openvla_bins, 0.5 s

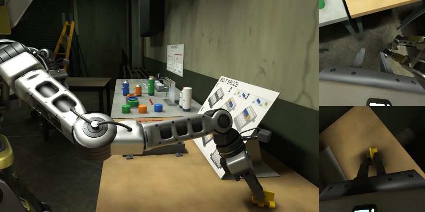R 251 215 581, 53 85 6, -25 23 -94, 20. L -481 -65 1156, 42 91 6, -35 22 -91, 41. Base. Camera 1217, 2 -97 -24

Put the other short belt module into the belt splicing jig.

128 128 128 128 128 128 0 128 128 128 128 128 128 94 128 128 128
